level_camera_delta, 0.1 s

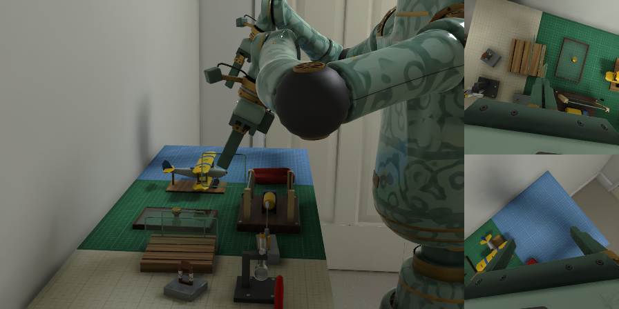R 27 194 1566, -40 89 23, 51 1 86, 110. L -11 266 994, -41 91 1, 6 1 100, 2. Base. Camera 429, 0 25 97, 100 -1 0

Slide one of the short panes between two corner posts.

R500500500 L540501538501502499498 B500500500
